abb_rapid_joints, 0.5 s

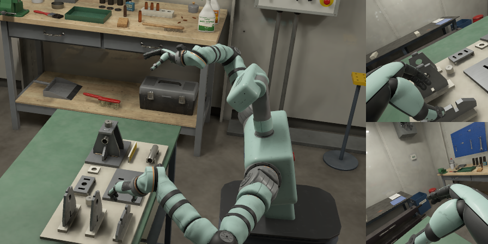R joints 125 92 -68 127 -158 109 -70, 530 -265 404, 85 33 -41, 40 -91 11, 81, tips 13 -10 103, 18 89 104, 3 90 105. L joints 48 86 -17 119 100 -70 72, 527 257 144, 7 -39 -92, -100 4 -9, 44, tips 13 -11 105, 18 -67 106, 4 -67 105. Torso joints 162. Base. Camera 269 1644 1241, 5 -87 -49, -99 -9 6
T_ROB_R: MoveAbsJ [124.6,92.3,-67.6,126.5,-158.4,108.9,-69.9], vmax, fine, tool0;
T_ROB_R: g_MoveTo 80.6;
T_ROB_R: Set_thumb [12.6,-10.3,103.3];
T_ROB_R: Set_index [17.8,89.0,104.3];
T_ROB_R: Set_middle [3.4,89.6,105.3];
T_ROB_L: MoveAbsJ [48.3,85.6,-16.9,119.5,100.0,-70.0,72.2], vmax, fine, tool0;
T_ROB_L: g_MoveTo 43.6;
T_ROB_L: Set_thumb [12.9,-10.8,104.7];
T_ROB_L: Set_index [17.7,-66.9,105.6];
T_ROB_L: Set_middle [3.5,-66.9,105.3];
Set_torso [161.7];
Set_base [0.0,0.0,0.0];

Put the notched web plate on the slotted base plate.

T_ROB_R: MoveAbsJ [124.6,92.3,-67.7,126.6,-158.5,109.0,-69.9], vmax, fine, tool0;
T_ROB_L: MoveAbsJ [41.8,83.3,-17.7,121.0,91.9,-64.9,71.3], vmax, fine, tool0;
T_ROB_L: g_MoveTo 24.3;
T_ROB_L: Set_thumb [12.8,-21.8,103.2];
T_ROB_L: Set_index [17.7,-55.2,104.6];
T_ROB_L: Set_middle [3.6,-56.9,104.9];
Set_base [0.0,-0.1,0.0];
